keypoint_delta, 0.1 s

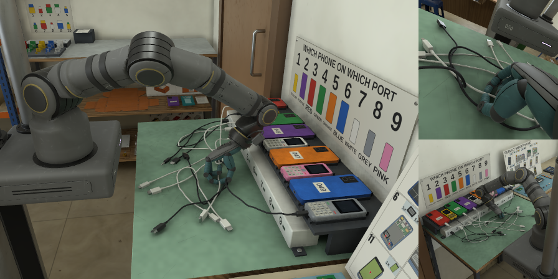R 30 503 713, 1 93 -38, -99 5 10, 0, tips 15 31 91, 17 42 92, 6 37 55. Base. Camera 502, 1 46 89, 100 -1 0

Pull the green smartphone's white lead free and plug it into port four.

R500495501t501510495i502491494m500500499 B500500500
